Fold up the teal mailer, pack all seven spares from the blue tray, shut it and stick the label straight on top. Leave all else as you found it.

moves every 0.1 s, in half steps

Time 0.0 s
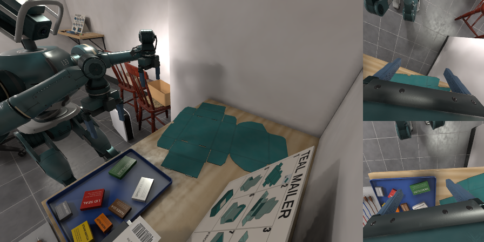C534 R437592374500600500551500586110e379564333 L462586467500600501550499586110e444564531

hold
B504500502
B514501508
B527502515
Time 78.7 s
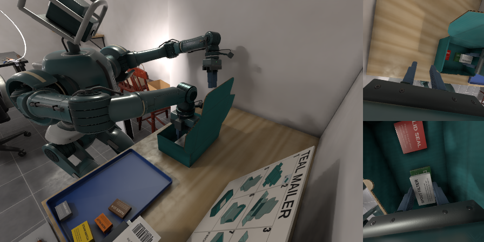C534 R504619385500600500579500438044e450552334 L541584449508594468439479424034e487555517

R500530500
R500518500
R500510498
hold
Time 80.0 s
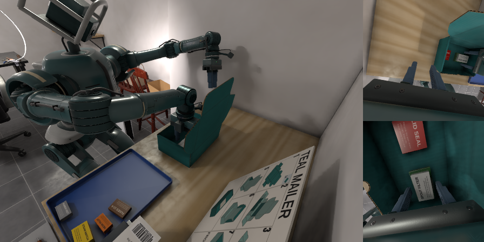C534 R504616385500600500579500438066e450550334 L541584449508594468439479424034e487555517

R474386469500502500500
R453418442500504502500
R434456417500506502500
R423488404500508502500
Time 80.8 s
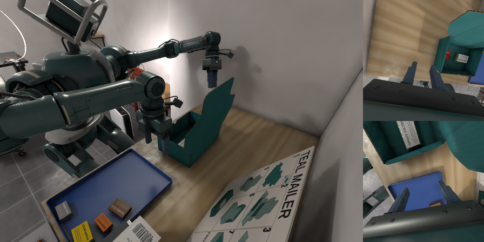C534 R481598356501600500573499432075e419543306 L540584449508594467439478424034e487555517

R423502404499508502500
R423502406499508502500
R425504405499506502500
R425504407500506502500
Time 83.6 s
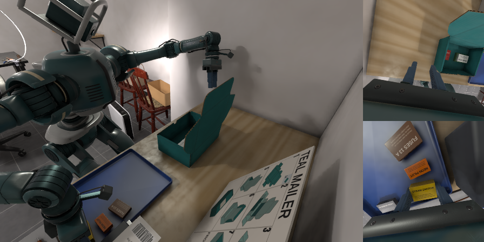C534 R438626301500600501562500422055e363566298 L540584449508594468439479424034e487555517

R500468500
R500432500500500500490
R503398503
R511384512
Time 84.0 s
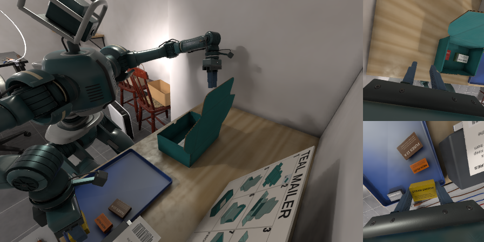C534 R438614301500600500562500422055e363565298 L540584449508594468439479424034e487555517

R533402541500498500500
R557430572500494500500
R575464593498494500500
R581488601500494500500e604454497
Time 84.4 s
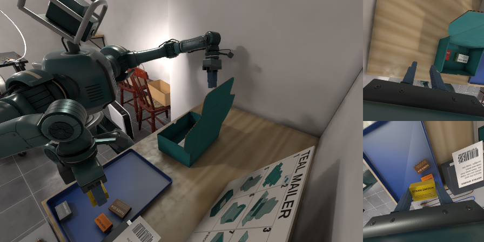C534 R451598317500600499565500424055e377559295 L540584449508594468439479424034e487555517

R582500605502494500500
R581498603500494500500
R582500605500492500500
R583500603501492498500
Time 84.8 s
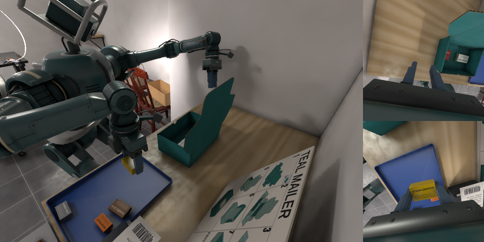C534 R468598339499600499569500427055e402551298 L541584449508594468439479424034e487555517

R583500603501494498500
R583500603501494498500e611472557
R584500605502494500500
R583498603500494498500
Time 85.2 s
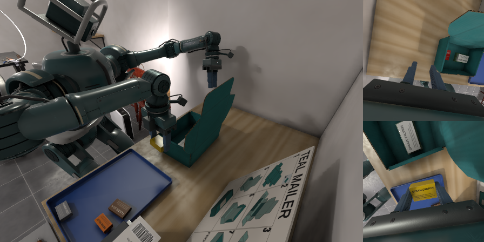C534 R485598361499600500572501430055e426545310 L540584449508594468439479424034e487555517

R583500603500494498500
R583500603501492498500
R584500605501492498500
R585500602500494498500
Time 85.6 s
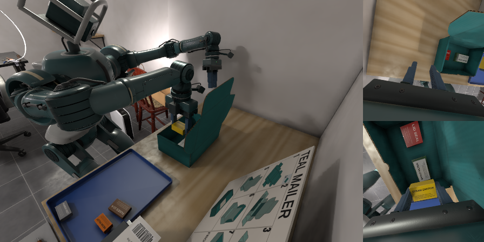C534 R502598383499600500575500434055e445545329 L541584449508594468439479424034e487555517

R585500602500494498500
R583504601501494498500
R577524594501494498500
R567554580500494498500
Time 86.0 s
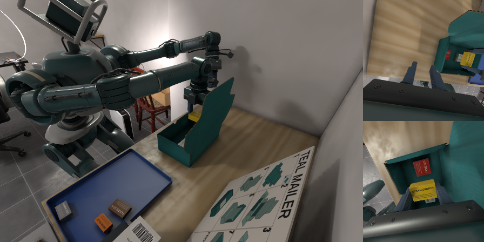C534 R518601404499600500578501438055e458548355 L540584449508594468439479424034e487555517

R543590547
R520612516
R508592498
R501560498
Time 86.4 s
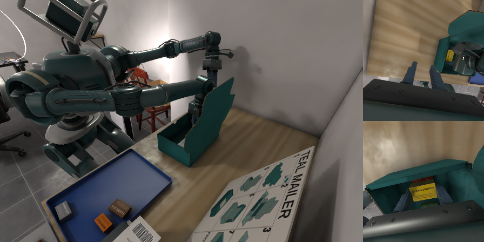C534 R522620409500600500579500438055e461559365 L541584449508594468439479424034e487555517

R501530498
R501518498
hold
R500502500
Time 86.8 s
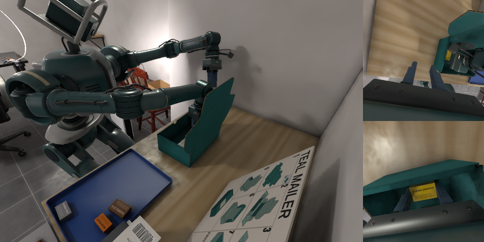C534 R523624408500600500579500438055e462561365 L540584449508594468439479424034e487555517

hold
hold
R500500498500500500514
R500500498500500500509
R500500500
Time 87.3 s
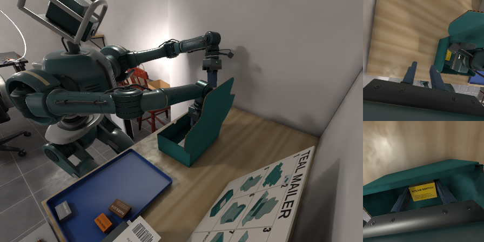C534 R522624408500600500579500438065e462561364 L541584449508594468439479424034e487555517

hold
hold
hold
R500474500
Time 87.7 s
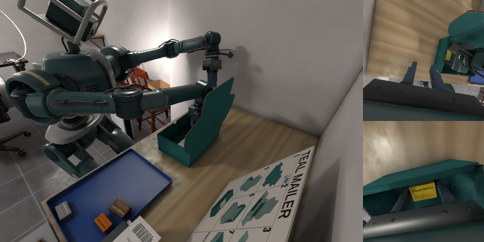C534 R522623408500600500579500438064e462561365 L541584449508594468439479424034e487555517

R500426500
R494390491500500500510
R479388474500498500500
R461414450e479442431
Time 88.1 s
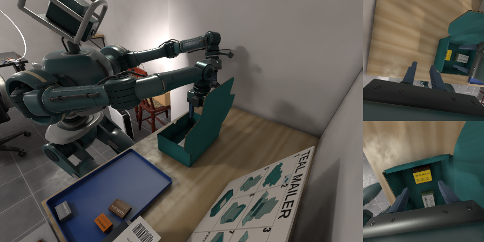C534 R520602405500600500579500439074e460551361 L541584449508594467439478424034e487555517

R442452426500496500500e466456397
R430482408500496500500
R426498403500494502500
R424502403
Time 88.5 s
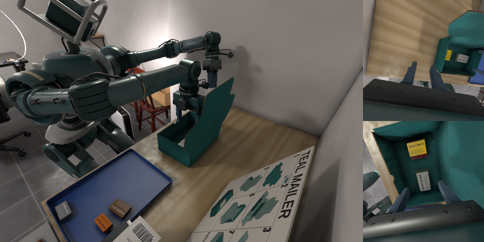C534 R506598386501600500581499442074e451545338 L540584449508594467439478424034e487555517

R425504405500494502500
R425502405500494502500
R427504405
R427504407499496502500
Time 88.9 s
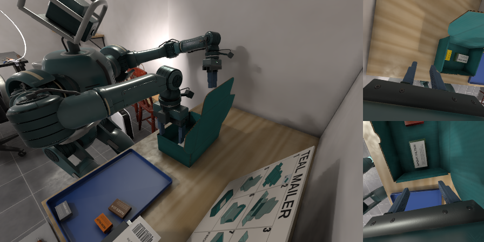C534 R490598367501600500583499444074e436546318 L541584449508594467439478424034e487555517

R430504408499494502500
R431502412500494502500e413508439
R433502412500496502500
R433502414500496502500
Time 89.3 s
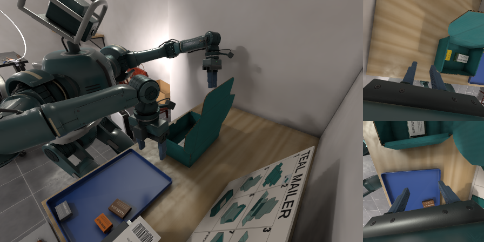C534 R476598348501600500585500447074e417548304 L540584449508594467439478424034e487555517

R436504417499496502500
R437502419498496500500
R437502421500496500500
R442512424500496500500
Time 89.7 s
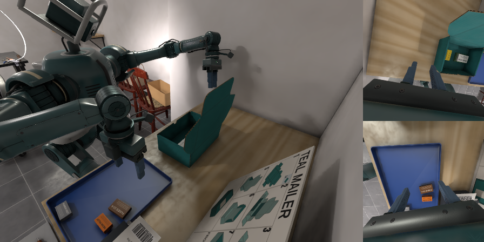C534 R462599331501600500587499450074e398553297 L540584449508594467439478424034e487555517

R448530433500496502500
R461552452
R482572478
R496564493498500500500
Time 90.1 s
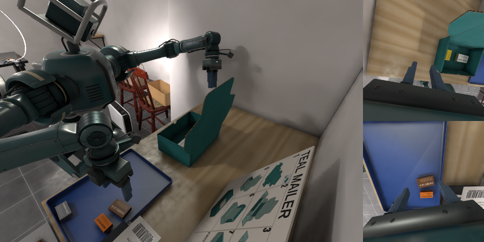C534 R456611323500600501587500451074e386559295 L540584449508594467439479424034e487555517

R500534500
hold
hold
R500500500
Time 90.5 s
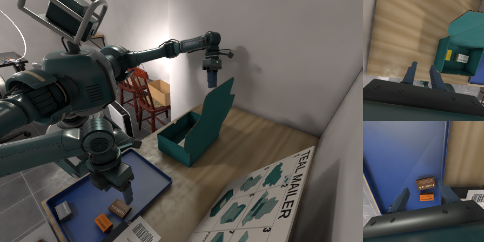C534 R456613323500600500587500451074e386560295 L541584449508594468439479424034e487555517

R500512500500500500504
R502532501e504498501
R502546501
R502546501500502500497
